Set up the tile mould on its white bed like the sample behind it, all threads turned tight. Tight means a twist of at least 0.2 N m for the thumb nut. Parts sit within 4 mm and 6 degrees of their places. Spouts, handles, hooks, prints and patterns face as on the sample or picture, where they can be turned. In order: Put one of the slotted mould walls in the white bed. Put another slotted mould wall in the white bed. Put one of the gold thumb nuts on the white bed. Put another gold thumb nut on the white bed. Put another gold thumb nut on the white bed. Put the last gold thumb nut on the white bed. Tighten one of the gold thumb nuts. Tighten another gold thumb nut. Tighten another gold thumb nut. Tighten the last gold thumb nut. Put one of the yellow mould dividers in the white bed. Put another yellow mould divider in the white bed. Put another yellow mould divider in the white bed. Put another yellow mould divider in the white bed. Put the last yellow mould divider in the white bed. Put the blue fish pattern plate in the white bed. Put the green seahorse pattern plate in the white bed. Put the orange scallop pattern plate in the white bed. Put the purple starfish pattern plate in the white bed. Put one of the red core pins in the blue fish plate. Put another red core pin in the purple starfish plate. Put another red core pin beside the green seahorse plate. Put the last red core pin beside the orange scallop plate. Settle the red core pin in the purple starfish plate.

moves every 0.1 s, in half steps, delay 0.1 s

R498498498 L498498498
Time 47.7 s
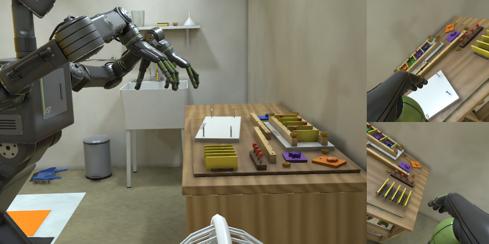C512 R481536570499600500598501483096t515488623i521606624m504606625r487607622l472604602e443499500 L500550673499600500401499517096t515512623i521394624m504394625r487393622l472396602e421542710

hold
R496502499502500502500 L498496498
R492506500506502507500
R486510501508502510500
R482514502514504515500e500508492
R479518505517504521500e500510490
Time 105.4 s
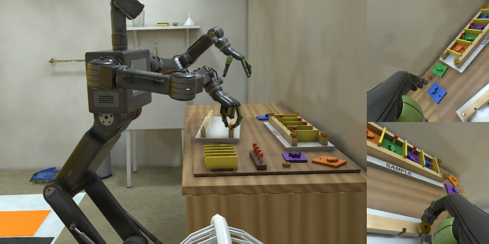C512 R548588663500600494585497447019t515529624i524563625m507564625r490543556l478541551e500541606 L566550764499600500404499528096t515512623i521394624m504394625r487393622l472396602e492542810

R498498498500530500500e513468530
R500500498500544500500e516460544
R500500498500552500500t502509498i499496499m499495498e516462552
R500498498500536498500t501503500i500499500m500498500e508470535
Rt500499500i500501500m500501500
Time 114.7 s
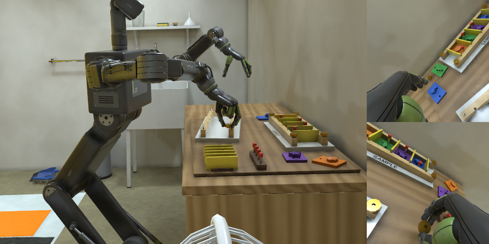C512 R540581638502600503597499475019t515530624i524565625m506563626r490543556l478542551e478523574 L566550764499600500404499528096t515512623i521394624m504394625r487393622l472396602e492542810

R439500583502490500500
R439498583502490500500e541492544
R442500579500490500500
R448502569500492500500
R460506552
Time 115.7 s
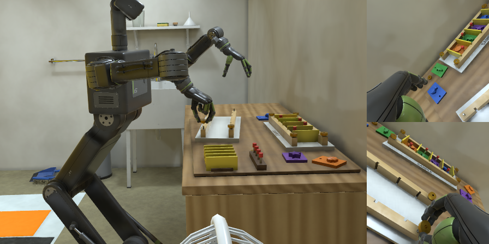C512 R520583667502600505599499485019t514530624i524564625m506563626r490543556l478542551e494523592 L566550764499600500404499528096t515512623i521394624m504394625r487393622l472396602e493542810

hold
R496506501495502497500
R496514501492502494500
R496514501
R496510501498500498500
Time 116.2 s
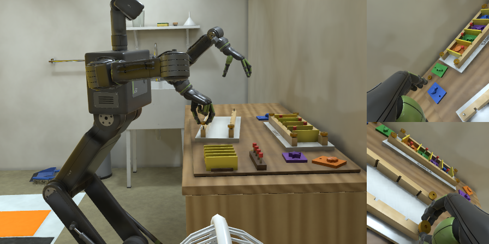C512 R520586667504600501599496485019t514530624i524564625m506563626r490543556l478542551e495524595 L566550764499600500404499528096t515512623i521394624m504394625r487393622l472396602e493542810

R498506498
R497506497
R497506497
hold
hold
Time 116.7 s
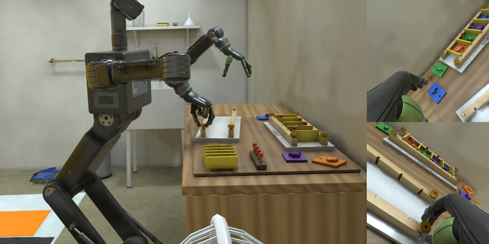C512 R520587667504600500599496485019t514530624i524564625m506563626r490543556l478542551e496525595 L566550764499600500404499528096t515512623i521394624m504394625r487393622l472396602e493542810

hold
R498500498500500498500
R498504498499504494500
R498504500499528496500e520504534
R498500500500550498500
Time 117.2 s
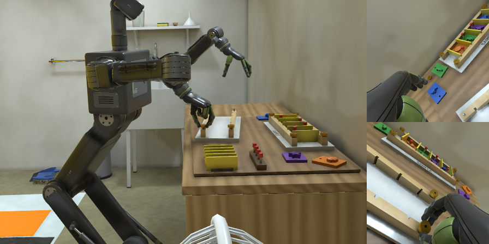C512 R520588667506600499597494477018t513531624i524564625m506563626r490543556l478542551e498526598 L566550764499600500404499528096t515512623i521394624m504394625r487393622l472396602e493542810

R498498500500548500500t503512498m500493497
R498498500500534500500e515496540
R498500498500528500500e512476534
R498500498500526500500e509470539
R498500500498526500500e509470533
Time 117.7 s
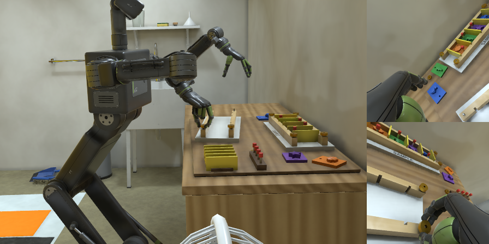C512 R520588667506600497585494447019t514530624i524564625m506563626r490543556l478542551e501525607 L566550764499600500404499528096t515512623i521394624m504394625r487393622l472396602e492542810

R498500498498528500500e507468539
R500500498500542500500e507466550
R500500500500554500500t502509498i499495499m500494498
R500498500500538500500t501503499i500498499m500498499
Rt500499500i500501500m500501500e503502512
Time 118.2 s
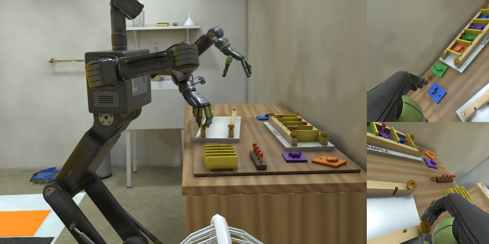C512 R520588667503600495560494420019t513530624i524565625m506564626r490543556l478542551e503518618 L566550764499600500404499528096t515512623i521394624m504394625r487393622l472396602e492542810

Rt500497500i500503500m500503500
R498498498500500498500t501495500i500506500m500505500
Rt502494500i500506500m500506500r500500503l500498504
Rt502496500i500503500r500499504l500499503
Rm500502500r500498507l501498506
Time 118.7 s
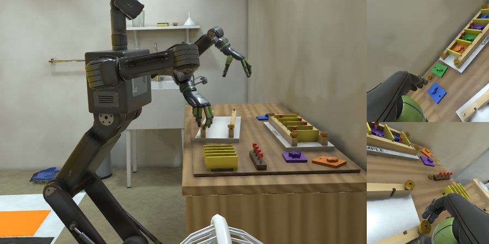C512 R520588667504600494558493419031t514524625i524570625m506569626r490542557l478541553e504518619 L566550764499600500404499528096t515512623i521394624m504394625r487393622l472396602e492542810

Rr500499504
Rr500501504l500500503
Rr500500502l500500502
Rr500500502l500500502
hold
Rr500499501
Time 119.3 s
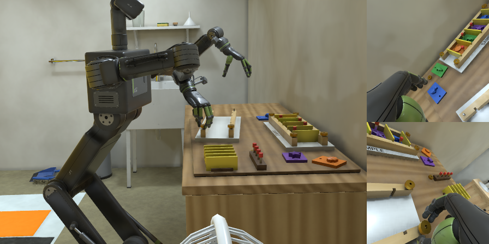C512 R520588667504600494558493419033t515523624i524570625m506571626r490541565l478539559e504518619 L566550764499600500404499528096t515512623i521394624m504394625r487393622l472396602e492542810

Rr500499501
hold
Rr500500501 Lr500502500
Li501500500m501500500r500520501l501508504
Li502500500r501552487l503537506
Lm502500500r502563458l507561486
Li502500500r502543447l507555457
Lr502515460l504527453
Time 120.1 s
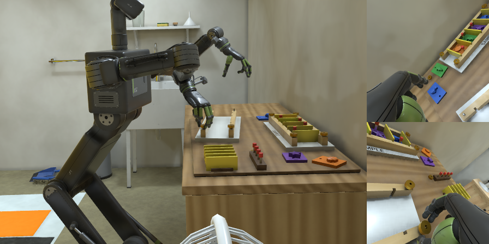C512 R520588667504600494558493419033t515523624i524570625m506571626r490540566l478539559e504518619 L566550764499600500404499528096t515512623i523395624m506394625r489455596l476447601e492542810

Lr501502486l501504471
Lr500500498l500499493
R498494498 L500496498t500495501i500507501m500506500r500500497l500500497
R498478498 L512486497500498500500t500488501i500515501m500512500l500500498
R497458497500498500500e490454500 L532476497500494500500t500488501i500514501m500512500
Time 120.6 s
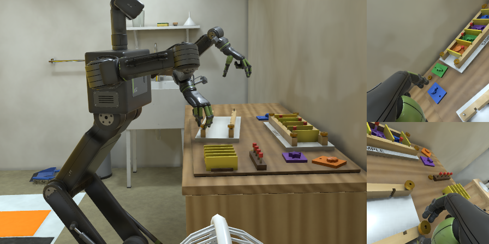C512 R520587667504600494558493419033t515523624i524570625m506571626r490540566l478539559e504518619 L566549764499600500404499528096t515509624i524399625m506397625r490460568l479461561e493542810

R500432490500494502500e475410497 L562478494500490500500t500487500i500511500m500512500
R500412482500490502500e457384489 L587486493500488500500t500488500i500511500m500512500
R500406465500486502500e445394463 L600492490500486498500t500487500i500511500m500512500
R498412445502484502500e442428435 L604496489502482498500t500487500i500511500m500512500
R496436419502484500500 L605498491502482498500t500489500i500510500m500512500
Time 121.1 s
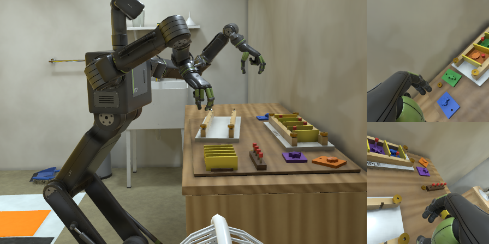C512 R521567662503600495565494424033t515523625i524570625m506571626r490540566l478539559e495496615 L588546763499600499402499518056t515489624i524419626m506417625r490460567l479461560e511546796

R494464399500486500500 L606498490502482498500t500491500i500505500m500505500
R492486391500486502500 L607500492502480498500t500498500i500504500m500505500
R490494390500484502500 L605506493500480498500t500498500m500503500
R488498390500484502500 L587536497500480498500i500503499r500500499
R486498390500484500500 L567568497502480498500t501489498i499507498m500505498r500500497l500500498
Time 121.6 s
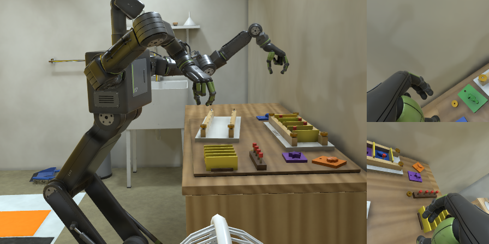C512 R520560634503600497575496435033t515523625i524570625m506571626r490540566l478539559e476494585 L617547760498600499400498501038t515480624i524428626m506427625r490460567l479461560e528538775

R482498391500482500500 L545592500502480498500t500497500i500502500m500502500r500500499l500500499
R477498390500480502500 L529602500502480498500t500501500i500498500m501500500l500500501
R471498390500480502500 L516608500502482498500t499504501i500496501m500498501r500500501l500500501
R464498393500480502500 L508606500500484498500
R456498397500480502500 L504596501500486498500
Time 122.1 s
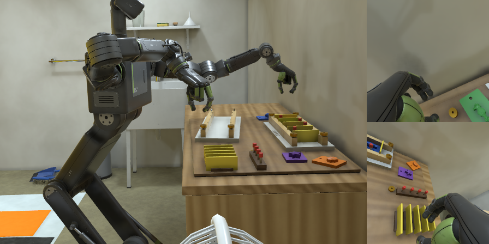C512 R514560605502600499586497449033t515523625i524570625m506571626r490540566l478539559e445509560 L626574759499600500401499483034t515478624i523428625m506429625r490460566l478461560e531545768

R450498398500478502500 L502580502500488498500
R447498401500478502500 L500554500500492498500
R444498404500480500500 L498528500500496500500
R444498404500480502500 L498516500500498500500
R446498404498480502500e427562523 L498516500500498500500
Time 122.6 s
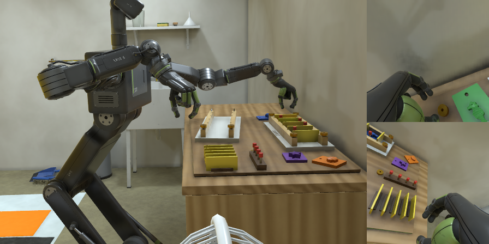C512 R500560578502600501594498467033t515523625i524570625m506571626r490540566l478539559e410530557 L627590759499600500403499476035t515478624i523428625m506428625r490460566l478461560e529553767

R452500406498482502500 L498516500500498500500
R460502413498484502500 L498514500500498500500
R471506433498490502500 L498508502
R482508457498494500500
R491506479
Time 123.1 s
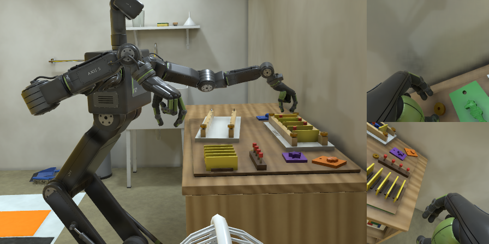C512 R490561555500600501598500479033t515523625i524570625m506571626r490540566l478539559e396541561 L627594759499600500403499474035t515478624i523428625m506428625r490460566l478461560e529555766

hold
R498498502500500500500
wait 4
L498496500
R501496504
L498496502
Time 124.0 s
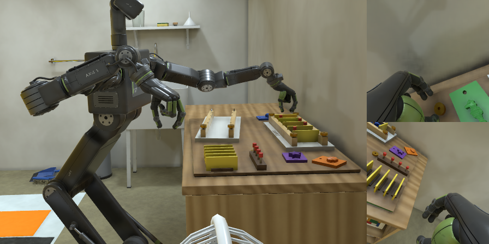C512 R489562554500600500598500480033t515523625i524570625m506571626r490540566l478539559e395542562 L627593759499600500403499474035t515478624i523428625m506428625r490460566l478461560e529555766

R498498502
hold
hold
L496512499e499502504
L495526495502500500500
L495530497
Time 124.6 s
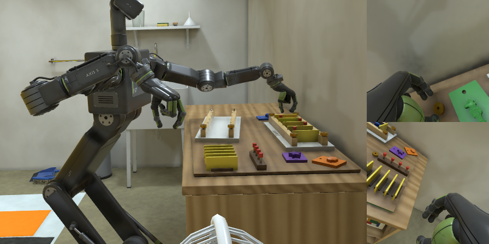C512 R490562554500600500598500480033t515523625i524570625m506571626r490540566l478539559e396542562 L627595759499600500403499474035t515478624i523428625m506428625r490460566l478461560e529555767

L496526499
L498520500
L498518500t500494500i500505500m500505500
L498510500
L498504502t500494500i500505500m500505500
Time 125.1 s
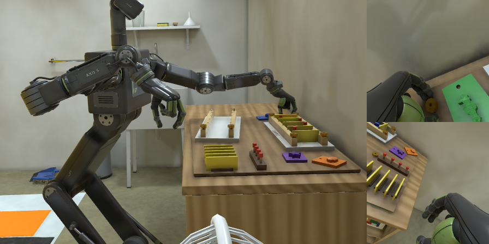C512 R490562554500600500598500480033t515523625i524570625m506571626r490540566l478539559e396542562 L626602759499600501403499474030t515475625i523430625m506430625r490460566l478461560e528558766

Lt500495500i500505500m500505500
Lt500496500i500505500m500505500
Lt500498500i500503500m500505500
Lt500498499m500501499
Lt501492498i500503499m500502499r500500499l501500499
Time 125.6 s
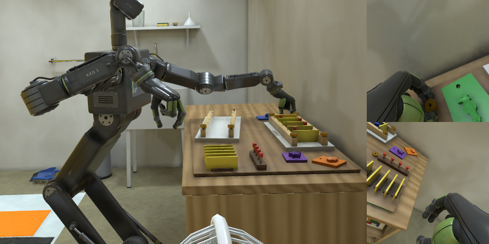C512 R490562554500600500598500480033t515523625i524570625m506571626r490540566l478539559e396542562 L626602759499600501403499474021t515472625i524435626m506437626r490460566l478461560e528558766

L498496500t501487496i499505498m500504498r500500497l501500497
L498484500t501486496i499506498m500505498
L498472502i499507498m500506498r500500497
L498468502i499508498r500500497l501499497
L498472500
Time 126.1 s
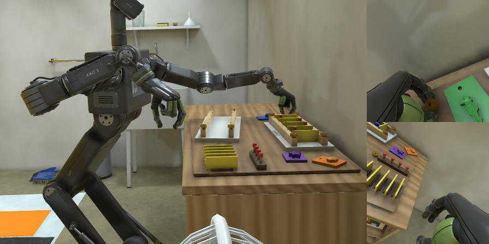C512 R490562554500600500598500480033t515523625i524570625m506571626r490540566l478539559e396542562 L626599759499600501403500474019t515469624i524435625m506436625r490460562l479461557e528558766

L498482500r500500497
Lr500499497l500500498
hold
Lt502488497r500499498l500500498
L498496500
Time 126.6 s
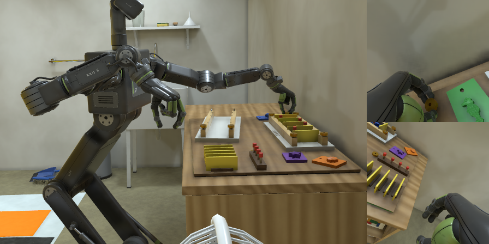C512 R490562554500600500598500480033t515523625i524570625m506571626r490540566l478539559e396542562 L626596759499600501403499474019t515470624i524435625m506436625r491460558l479460553e528556767

L496482501
L492464502r499499499l500499499
L478444501500498498500
L459434501500496500500
L431448501502496500500r500499499l500499499
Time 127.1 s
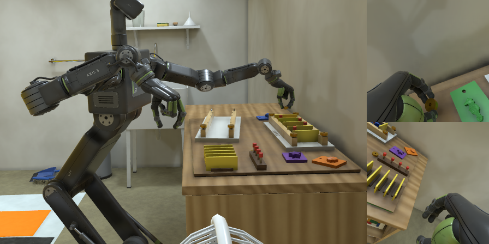C512 R490562554500600500598500480033t515523625i524570625m506571626r490540566l478539559e396542562 L623587759500600501404500473019t515470624i524435625m506437625r490459557l479459551e527555769

L406470501502496500500e451518575
L394490501500494500500
L392498502500494502500
L391500500500496502500
L393500499500496502500
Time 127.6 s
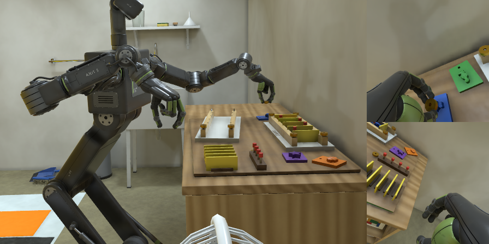C512 R490562554500600500598500480033t515523625i524570625m506571626r490540566l478539559e396542562 L598581759501600502405502468019t515470624i524436625m506437625r490458556l478458551e515559788

L391500500500496502500
L391500500500494502500
L398500500
L408504500500496502500e449462546
L430508499e461462535
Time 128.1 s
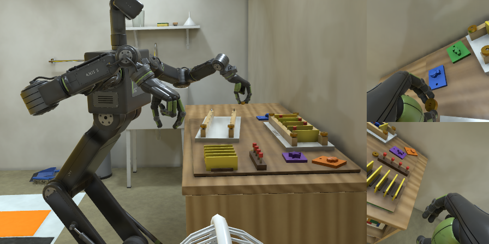C512 R490562554500600500598500480033t515523625i524570625m506571626r490540566l478539559e396541562 L570581759502600503407503464019t515470624i524436625m506437625r490458556l478458551e499556803

L455512500
L478508501
hold
L500500500
hold
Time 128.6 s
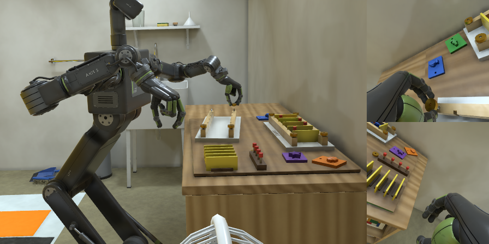C512 R489562554501600500598500480033t515523625i524570625m506571626r490540566l478539559e396542562 L562583759501600503407502463019t515470624i524436625m506437625r490458556l478458551e492549809

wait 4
L500500500
hold
hold
hold
L500506502
L501514504502500498500
L501514504
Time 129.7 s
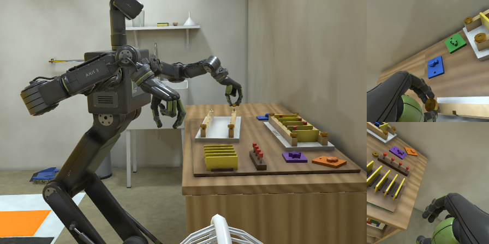C512 R490562554501600500598500480033t515523625i524570625m506571626r490540566l478539559e396542562 L562584759501600503407502463019t515470624i524436625m506437625r490458556l478458551e492550809

L500510502500500498500
L500508500
L498506500
L500504500
hold
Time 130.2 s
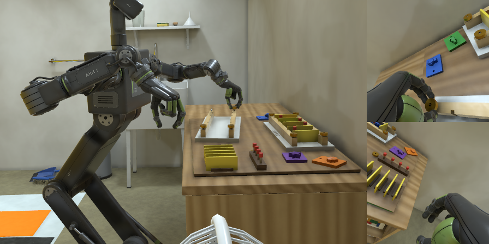C512 R489562554501600500598500480033t515523625i524570625m506571626r490540566l478539559e396542562 L562587759502600503407503463019t515470624i524436625m506437625r490458556l478458551e491550809

hold
hold
L500500500
L500504500500504500500
L498504502500528500500
L498500502500554500500
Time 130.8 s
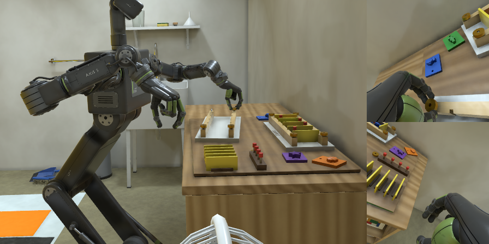C512 R490562554501600500598500480033t515523625i524570625m506571626r490540566l478539559e396542562 L562589759502600503406503467019t515470624i524436625m506437625r490458556l478458551e491550809

L500500500500570500500
L500500500500576500500t499487496r500499500
L498500500498574500500e477394497
L500500500498564500500t499490497i499506498m500504498
L502498502498540498500t501497499i500502499m500502499
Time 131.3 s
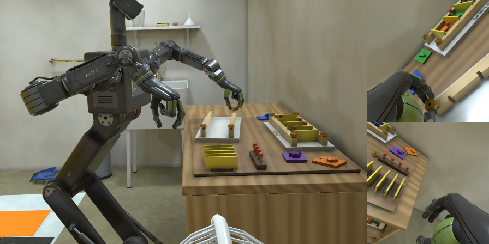C512 R489562554501600500598500480033t515523625i524570625m506571626r490540566l478539559e396542562 L562588760504600501405503530019t515470624i524435625m506437625r490457556l478458551e482520814

Lt501501500i500499500m500499500r500501500
L500498500t501503500i500496500m500497500
Lt500505500i500495500m500495500
Lt500505500i500495500m500494500r500501502l500501504
Li500498500r500502506l500501503
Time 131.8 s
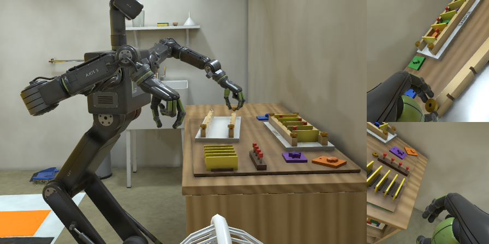C512 R489562554501600500598500480033t515523625i524570625m506571626r490540566l478539559e396542562 L563588760504600500409504541027t516474624i524431625m506433625r490458556l478458551e481516813

Lt499501500m500498500r500500505l501502506
Lr500501503l500500503
Lr500500502l500500503
Lr500500502l500500502
Lr500500502
Lr500500502
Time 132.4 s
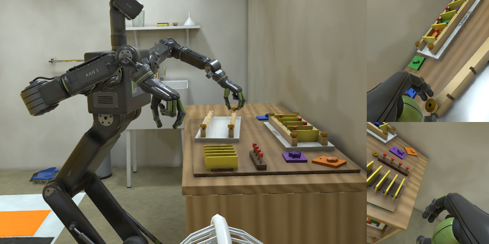C512 R489562554501600500598500480033t515523625i524570625m506571626r490540566l478539559e396542562 L562588760504600500409504541031t515476624i524430625m506430625r490459563l478460558e481516813

Lr500500502l500500501
Lr500500502
L500496500t500502500i500498500m500498500
L500480500l501501501
L501466496
L500470482
L501484467
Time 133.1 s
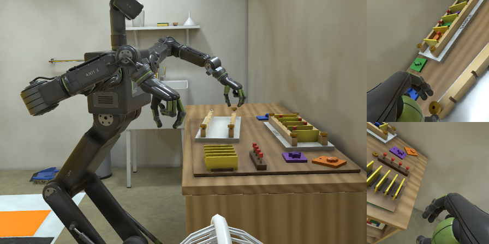C512 R489562554501600500598500480033t515523625i524570625m506571626r490540566l478539559e396542562 L563584759505600500409504541035t515478624i524428625m506428625r490460566l479461559e480514813

L501490459
L501490459
L499492459500498500500
L499496449500496502500
L501498432
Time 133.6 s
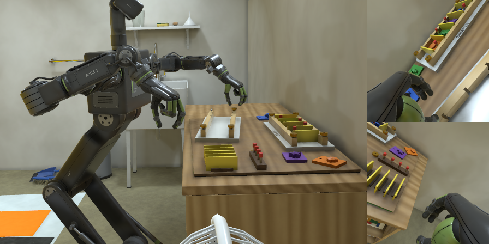C512 R489562554501600500598500480033t515523625i524570625m506571626r490540566l478539559e396542562 L562582748504600500408504540035t515478624i524428625m506428625r490460566l479461560e485537814

L502498420
L501498405502498500500
L499498396500496500500
L500498391500496500500e577540413
L501498393
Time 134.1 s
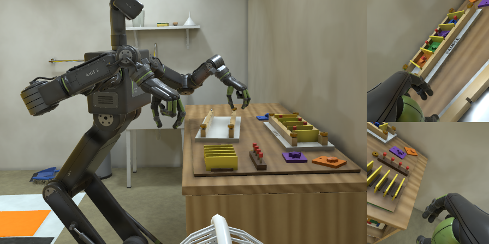C512 R490562554500600500598500480033t515523625i524570625m506571626r490540566l478539559e396542562 L563581722503600500407503538035t515478624i524428625m506428625r490460566l479461560e504564796

L501498395500496500500
L499500396500496502500
L499498396500496502500
L499498394498496500500
L499498394
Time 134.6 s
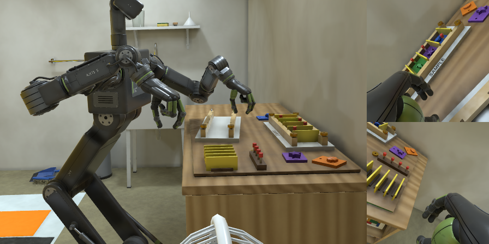C512 R490562554500600500598500480033t515523625i524570625m506571626r490540566l478539559e396541562 L563581693502600501406501534035t515478624i524428625m506428625r490460566l479461560e521570769

L499498396500496500500
L500498398500496500500
L500498398498496500500
L499498396498496500500e511480405
L497498396e516460414
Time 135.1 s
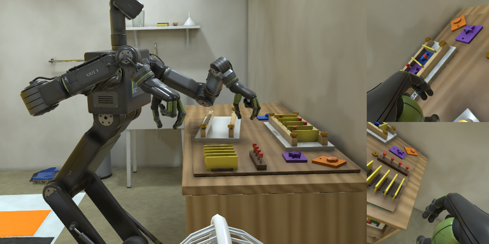C512 R490562554500600500598500480033t515523625i524570625m506571626r490540566l478539559e396541562 L563581663501600501405501531035t515478624i524428625m506428625r490460566l479461560e528569740

L499498396498498500500e517442422
L500498398498496500500e506448417
L500496398498496500500e491460406
L497500396e485454405
L497510396498498500500e482442410
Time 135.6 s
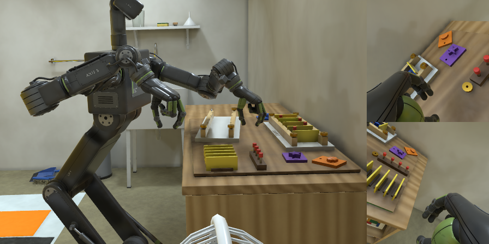C512 R490562554500600500598500480033t515523625i524570625m506571626r490540566l478539559e396542562 L563581634500600502404500528035t515478624i524428625m506428625r490460566l479461560e529557717

L500522410498496500500e478442421
L500542438e479464443
L500550465e484486467
L499542488498498500500e490498484
L500524500e496498491
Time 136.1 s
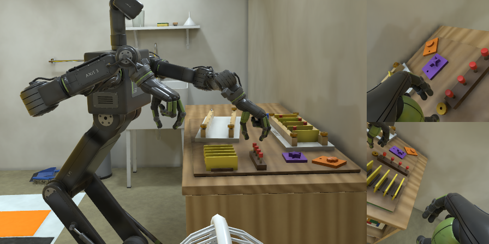C512 R490562554500600500598500480033t515523625i524570625m506571626r490540566l478539559e396541562 L563591615500600502404500527035t515478624i524428625m506428625r490460566l479461560e524546699

Le498500498
hold
hold
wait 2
L497498505
hold
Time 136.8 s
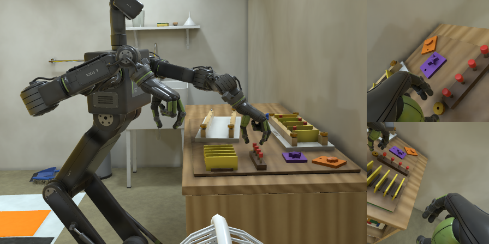C512 R490562554500600500598500480033t515523625i524570625m506571626r490540566l478539559e396541562 L563593615500600501403500526035t515478624i524428625m506428625r490460566l479461560e524546698

hold
hold
L498510500e498496498
L498524500e497496497
L498528502498500498500e498506500
L498524502e497510497
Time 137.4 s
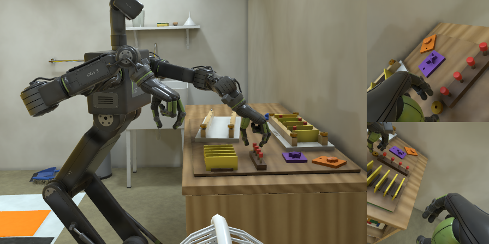C512 R490562554500600500598500480033t515523625i524570625m506571626r490540566l478539559e396542562 L563596615500600501403500526035t515478624i524428625m506428625r490460566l479461560e524546698

L499520504
L498516502t500495500i500505500m500505500
L498510502
Lt500495500i500505500m500505500
Lt500496500i500505500m500505500
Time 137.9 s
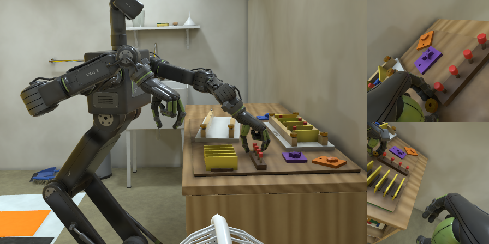C512 R490562554500600500598500480033t515523625i524570625m506571626r490540566l478539559e396542562 L563601615501600500403501526027t515474624i524432625m506432625r490460566l479461560e524548699

Lt500496500i500505500m500505500
Lt500496500i500505500m500505500
Lt500501500i500505500m501500500
Lt500497499i500501499m500502499
L498496502t501492498i499502499m500504498r500500499l500500499
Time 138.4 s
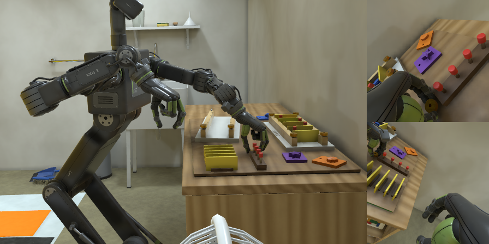C512 R490562554500600500598500480033t515523625i524570625m506571626r490540566l478539559e396542562 L563601615501600500403501526021t515473625i524437626m506436626r490460566l479461560e524548699

L498486502t501486497i499503499m500506498r500500497l500500497
L498472502t501490497m500504498l501500497
L498468502t501491498m500505498r500500497
L498470502i499505498r500500497l501499497
Lt500491498
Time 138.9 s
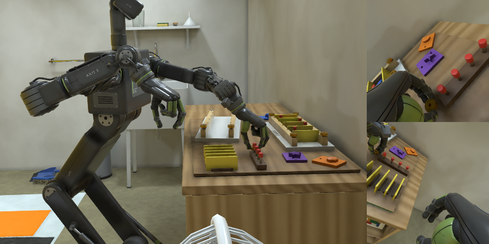C512 R490562554500600500598500480033t515523625i524570625m506571626r490540566l478539559e396542562 L563596615501600500403501526019t516471624i524437626m507436625r491460562l480461556e525546699

L498492502r499500497
Lr499500497l500500498
Ll500500498
L497494503r500499497l500500498
L499474504l500499498
